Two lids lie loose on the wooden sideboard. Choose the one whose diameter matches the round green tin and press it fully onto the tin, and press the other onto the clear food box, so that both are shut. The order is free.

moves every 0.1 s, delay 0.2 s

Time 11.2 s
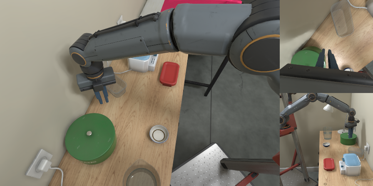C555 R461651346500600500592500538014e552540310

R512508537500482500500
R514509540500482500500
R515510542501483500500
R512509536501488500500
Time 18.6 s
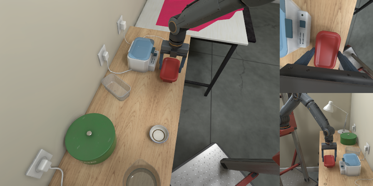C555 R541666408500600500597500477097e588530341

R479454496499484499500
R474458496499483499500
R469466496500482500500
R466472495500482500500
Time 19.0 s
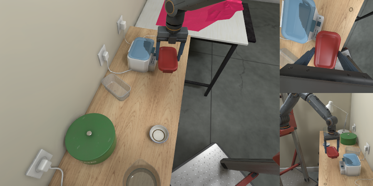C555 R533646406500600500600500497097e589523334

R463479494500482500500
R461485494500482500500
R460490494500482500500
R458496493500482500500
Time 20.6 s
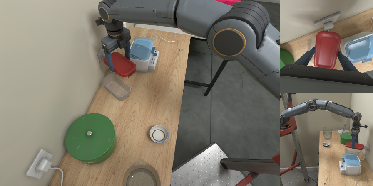C555 R474648396500600500568500573097e556556333

hold
hold
R498502490500500502500
R495505479500500504500
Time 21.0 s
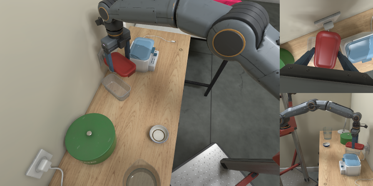C555 R474648396500600500568500573097e556556333

R492512467501499507500
R491520462501499509500
R493524466500500508500
R496525478500500505500
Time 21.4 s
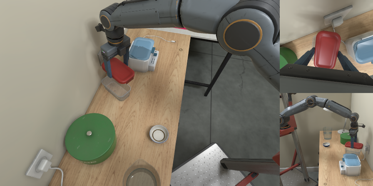C555 R471653383491600501567506574097e559545327

R498523490
R498517497
R497511503
R496504505499500500500
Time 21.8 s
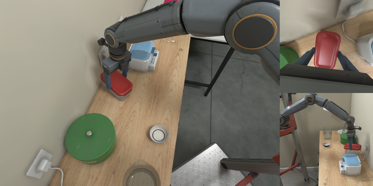C555 R470662378487599501567508574097e558544325

R497503504496500496500
R498506501493500493500
R497506498495499494500
R497502496
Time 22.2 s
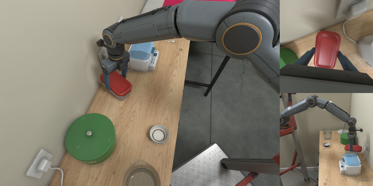C555 R468665379492600495567509573097e555552328

R497501496503500497500
R499503499506501494500
R499505500505500495500
R500506500
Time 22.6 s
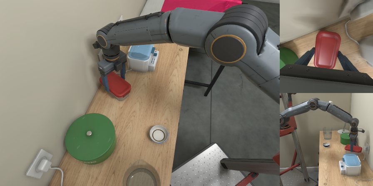C555 R467666378497600497567505574097e553555327

R501504500
R501502500
hold
hold
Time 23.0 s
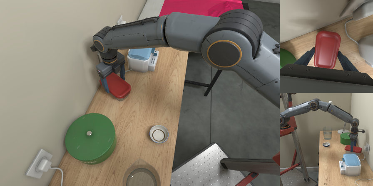C555 R467667378500600500567500574097e551557326

R500502500500500500510
hold
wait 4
R500497500
R500492500
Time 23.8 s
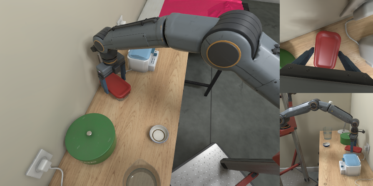C555 R467668378500600500567500574107e551557326

R500487501
R500485501
R500488500
hold
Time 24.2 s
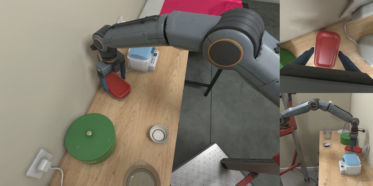C555 R467665378500600500567500574107e551556326

R500499500
R500500500500500500463
hold
hold
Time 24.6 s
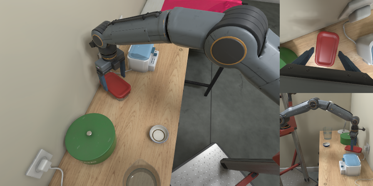C555 R467662378500600500567500574107e552555326

hold
hold
hold
R500501500
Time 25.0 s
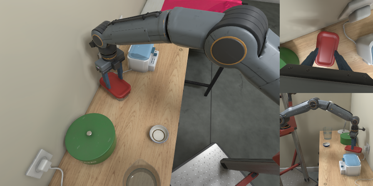C555 R467662378500600500567500574070e552554326

R500505500
R500509500
R500513500
R500515500
R500520500
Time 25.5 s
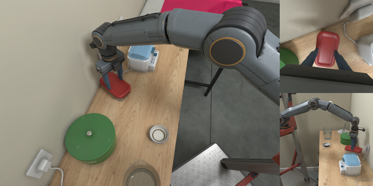C555 R467663378499600500567500574070e551556326

R500523500
R500525500
hold
R500526500
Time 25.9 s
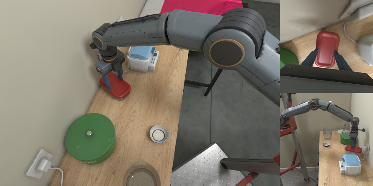C555 R467664378500600500567501574070e551556326

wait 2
R500515500
R500502500501500500540
R502482499501500500540
R506461497501500500540
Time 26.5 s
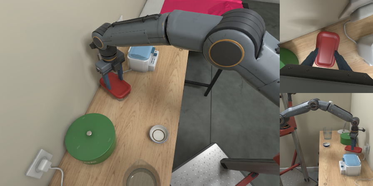C555 R467664378500600499567501574070e551556326

R513450492500500500540
R518455487500500500537
R518464488
R513474491
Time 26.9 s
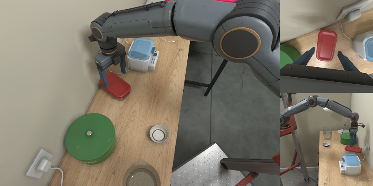C555 R471649375500600500567500574110e557542322

R507488496
hold
R500500500
hold
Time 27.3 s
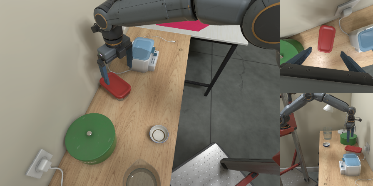C555 R476639372500600500567500574128e561535319

hold
hold
hold
hold
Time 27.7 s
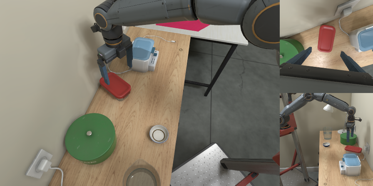C555 R475639372500600500567500574128e561536319

hold
hold
hold
hold
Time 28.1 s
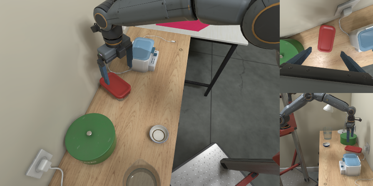C555 R475639372500600500567500574128e561536319

done
